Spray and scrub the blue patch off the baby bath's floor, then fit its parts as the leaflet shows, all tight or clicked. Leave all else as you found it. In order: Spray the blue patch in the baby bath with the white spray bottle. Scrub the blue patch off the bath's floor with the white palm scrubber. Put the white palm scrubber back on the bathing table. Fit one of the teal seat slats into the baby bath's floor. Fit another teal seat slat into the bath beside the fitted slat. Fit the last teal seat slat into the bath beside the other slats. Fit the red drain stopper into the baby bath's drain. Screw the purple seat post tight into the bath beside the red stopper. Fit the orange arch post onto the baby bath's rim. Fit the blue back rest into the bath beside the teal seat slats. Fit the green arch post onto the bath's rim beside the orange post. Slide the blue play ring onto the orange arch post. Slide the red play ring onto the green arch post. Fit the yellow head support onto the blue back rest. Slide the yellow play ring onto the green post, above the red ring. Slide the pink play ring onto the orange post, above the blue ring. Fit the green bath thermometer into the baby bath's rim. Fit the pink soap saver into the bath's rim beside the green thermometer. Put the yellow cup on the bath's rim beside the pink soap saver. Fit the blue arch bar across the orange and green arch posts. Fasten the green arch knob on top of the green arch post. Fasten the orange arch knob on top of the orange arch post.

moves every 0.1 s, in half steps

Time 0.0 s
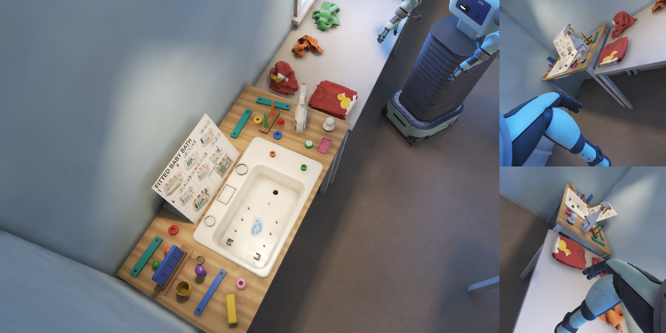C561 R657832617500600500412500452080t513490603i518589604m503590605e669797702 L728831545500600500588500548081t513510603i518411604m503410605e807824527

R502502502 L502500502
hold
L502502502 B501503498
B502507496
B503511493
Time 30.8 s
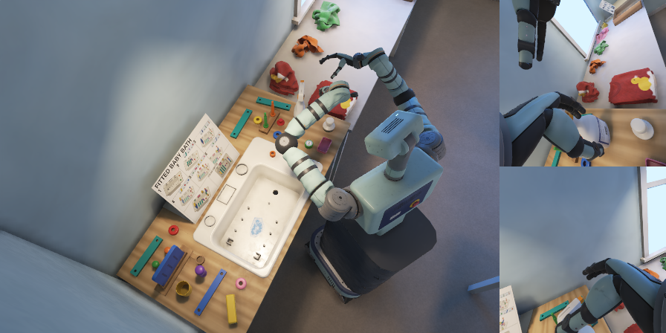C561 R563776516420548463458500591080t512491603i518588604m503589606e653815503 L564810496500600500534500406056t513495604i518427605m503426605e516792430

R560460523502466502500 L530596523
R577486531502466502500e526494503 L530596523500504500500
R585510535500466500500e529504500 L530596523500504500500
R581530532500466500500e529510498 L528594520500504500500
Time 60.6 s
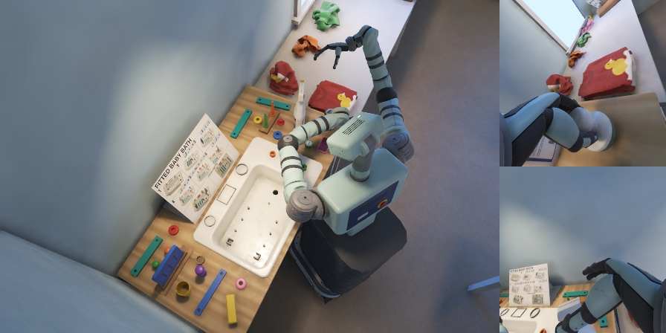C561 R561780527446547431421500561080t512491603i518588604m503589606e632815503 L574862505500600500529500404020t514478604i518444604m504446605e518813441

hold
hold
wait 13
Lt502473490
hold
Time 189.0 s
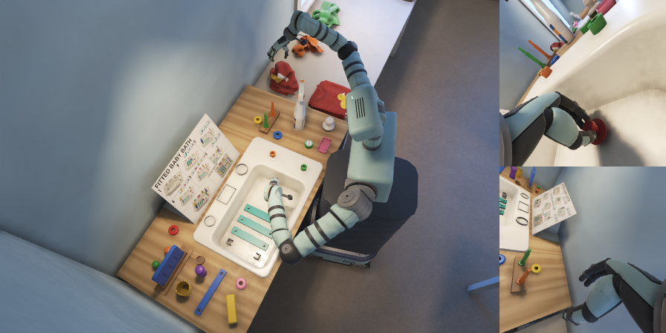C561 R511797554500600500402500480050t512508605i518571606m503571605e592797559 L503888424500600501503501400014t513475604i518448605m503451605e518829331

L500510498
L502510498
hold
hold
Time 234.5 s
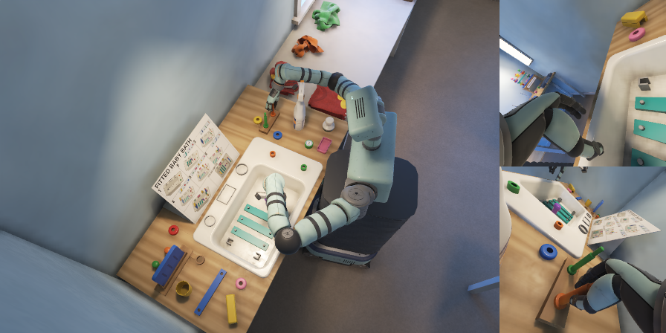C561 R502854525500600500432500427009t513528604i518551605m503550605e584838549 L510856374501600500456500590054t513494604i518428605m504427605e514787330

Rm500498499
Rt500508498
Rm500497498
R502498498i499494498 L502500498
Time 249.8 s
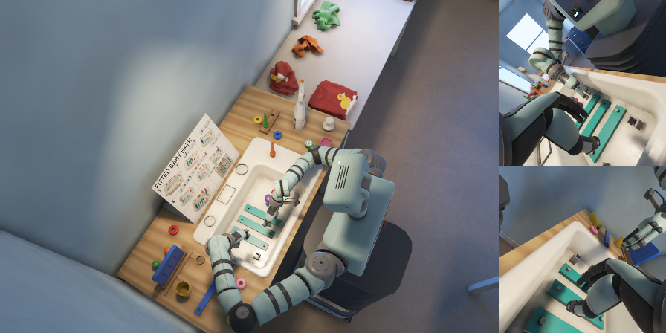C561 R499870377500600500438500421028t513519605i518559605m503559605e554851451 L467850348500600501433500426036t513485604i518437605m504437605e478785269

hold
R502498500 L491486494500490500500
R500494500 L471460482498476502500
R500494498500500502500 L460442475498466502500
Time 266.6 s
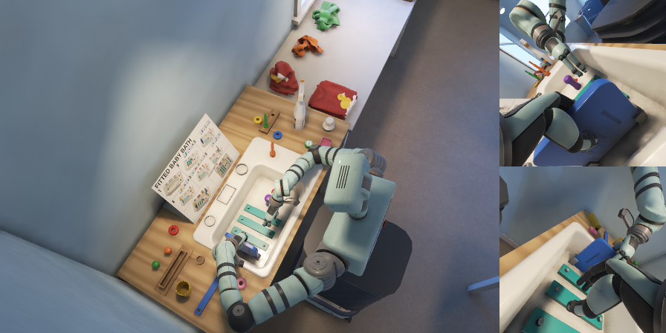C561 R498869377500600500438500421028t513519605i518559605m503559605e554850451 L465870351497600500453499412026t512481604i518443605m503442605e475794270

L505426515500500498500i500498500e503460503
L505418534
L505432560
L506456585500500498500
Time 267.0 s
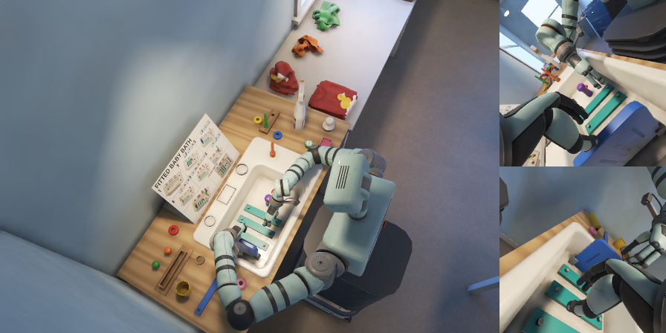C561 R498869377500600500438500421028t513519605i518559605m503559605e553850451 L465854356498600500453499412030t512482604i518440605m503440605e474787274

L505476599
L506492606e468498593
L508502606
L509508602502500500500
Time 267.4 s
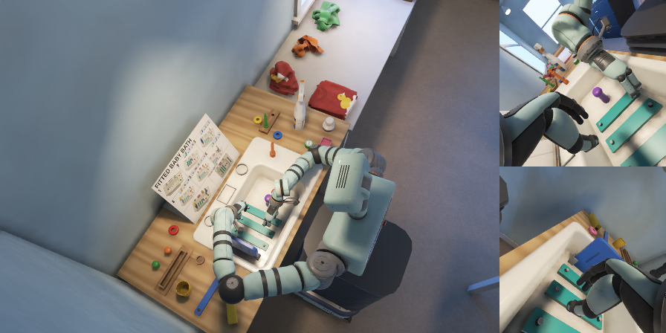C561 R498869377500600500438500421028t513519605i518559605m503559605e554850451 L466849382500600499453499412030t512482604i518440605m503440605e468787294

L508514588
L506514569
L504510540500500500500
hold
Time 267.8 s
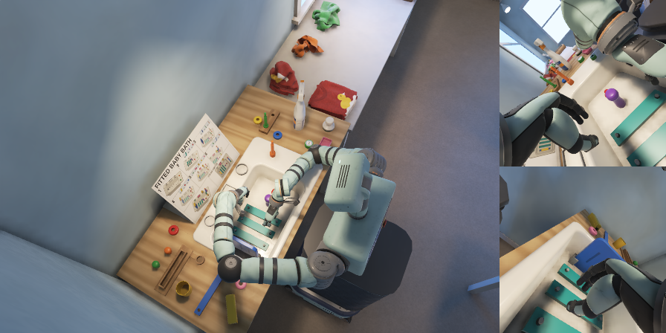C561 R498869377500600500438500421028t513519605i518559605m503559605e554850451 L467851397500600499453499412030t512482604i518440605m503440605e466790308

hold
hold
hold
hold
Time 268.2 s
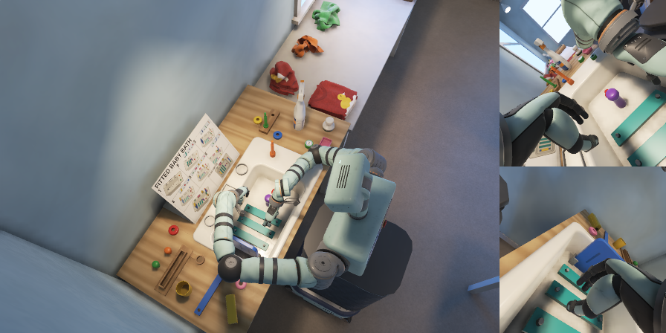C561 R498869377500600500438500421028t513519605i518559605m503559605e554850451 L467851397500600500453500412030t512482604i518440605m503440605e466790308

hold
L502502498
hold
hold
hold
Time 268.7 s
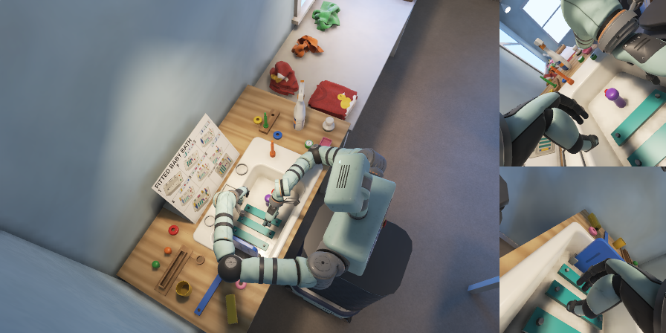C561 R498869377500600500438500421028t513519605i518559605m503559605e554850451 L467852397500600500453500412030t512482604i518440605m503440605e466790308

B500502495
B499508482
B499515465
B499520450
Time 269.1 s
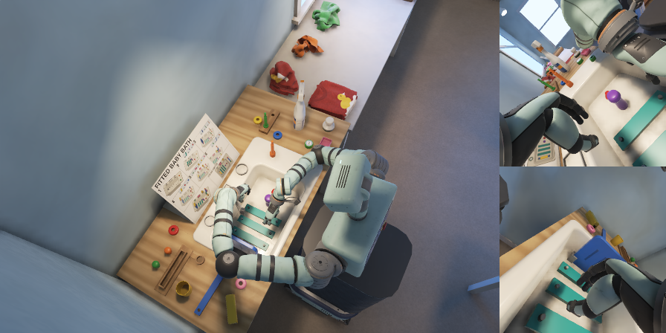C561 R499869379499600500434499425028t513519605i518559605m503559605e558850449 L469852401500600499448499415030t512482604i518440605m503440605e462790312

B499524442
B499524442
B499521449
B499516462
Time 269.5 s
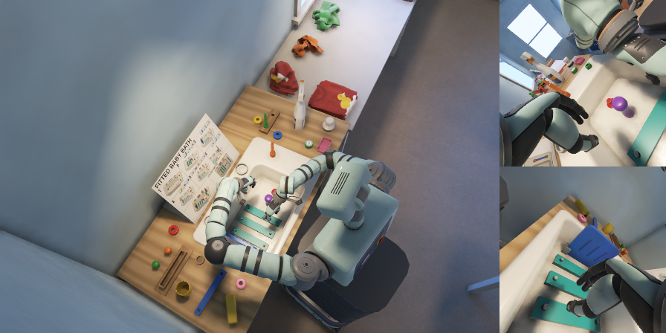C561 R500869384500600500422500437028t513519605i518559605m503559605e571850443 L474852410500600500434500425030t512482604i518440605m503440605e452790324

B499508480
hold
hold
hold
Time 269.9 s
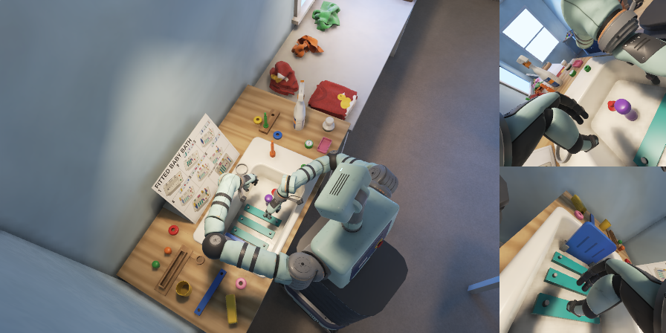C561 R501869385500600500420500440028t513519605i518559605m503559605e573850442 L476852412500600500431500427030t512482604i518440605m503440605e451790327

hold
hold
R502474502500510500500t500499500i500502500m500502500
R502446511500520500500
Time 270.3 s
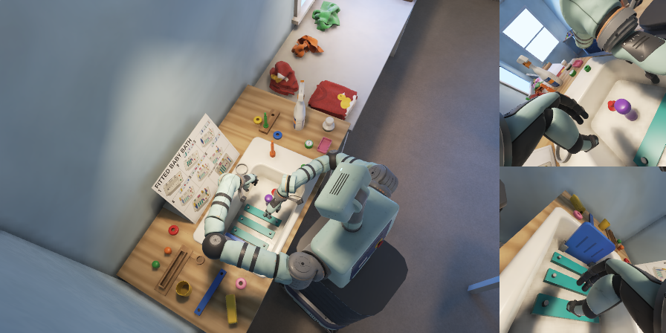C561 R500868385500600500419500441028t513519605i518559605m503559605e572849443 L476852412500600500431500427030t512482604i518440605m503440605e451790327

R501424516500526500500
R500410518500530500500
R502404521500532500500e467424530
R502404521500534500500e470416526
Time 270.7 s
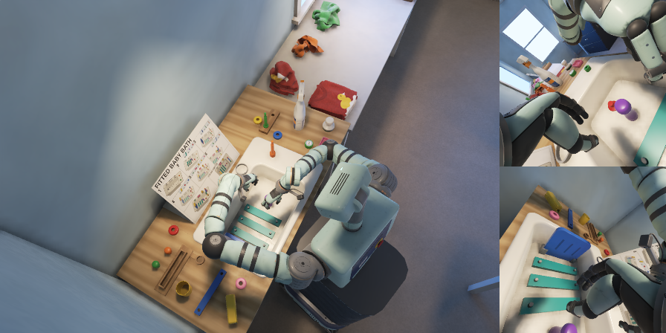C561 R500850389499600500409500459030t512518605i518561605m503561605e566835449 L476852412500600500431500427030t512482604i518440605m503440605e451790327

R500410527500536500500e476410526
R498418536500536500500e488412526
R500432547500534500500
R500446557500534500500
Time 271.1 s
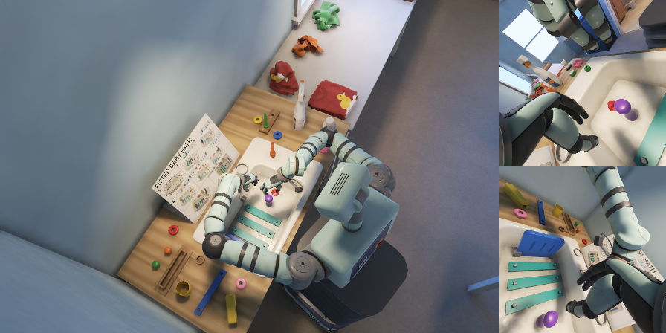C561 R500829398500600500401500489030t512518605i518561605m503561605e564816455 L476852412500600500431500427030t512482604i518440605m503440605e451790327

R497460569500536500500
R495472581500536500500
R495484589500534500500e535484520
R496494595500534500500e535496518
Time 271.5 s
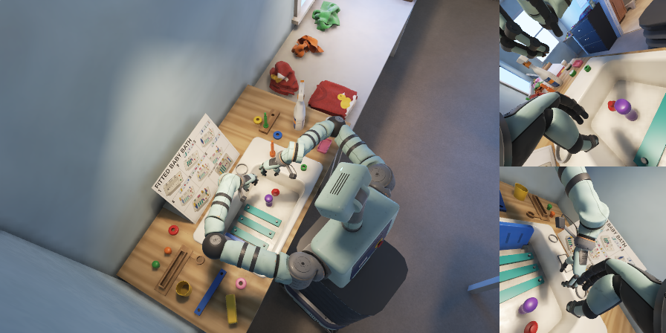C561 R499822413500600500401500513030t512518605i518561605m503561605e571808460 L476852412500600500431500427030t512482604i518440605m503440605e451790327

R497500600500534500500e535498516
R497502602502534500500e532498513
R495500601502534500500e525496509
R495502601502534500500e519498508
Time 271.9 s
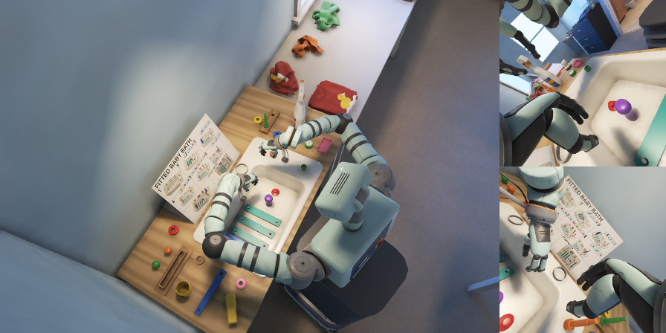C561 R497821439500600499409500541030t512518605i518561605m503561605e578807464 L476852412500600500431500427030t512482604i518440605m503440605e451790327

R495502601502534500500e513498505
R495502599502534500500e507496504
R495502599502536500500e500496500
R495502599502536500500
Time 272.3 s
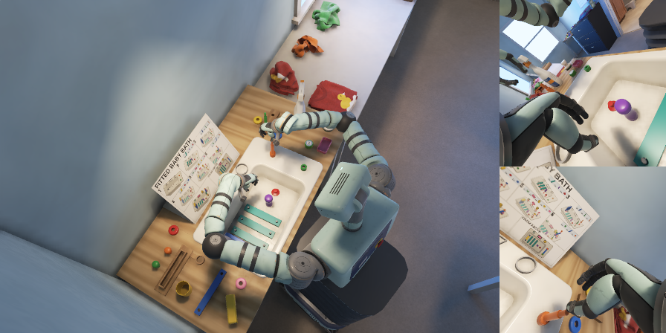C561 R496822462500600499423500564031t512518605i518561605m503561605e581806465 L476852412500600500431500427030t512482604i518440605m503440605e451790327

R493500599502534500500
R494504597502532500500
R494506597502534500500
R494508597502536500500
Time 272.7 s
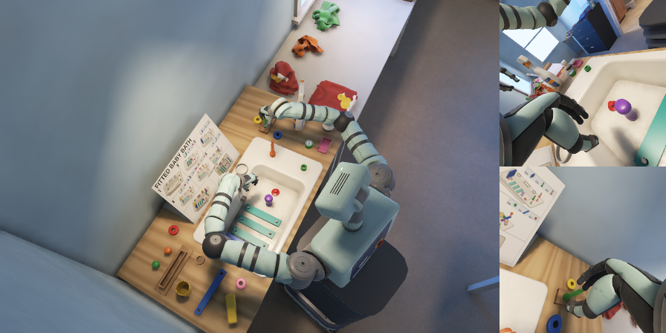C561 R494822485500600499443501582031t512518605i518561605m503561605e578805464 L476852412500600500431500427030t512482604i518440605m503440605e451790327

R494520593502534500500
R494534585502534500500
R496544569504530501500
R497544551504524501500
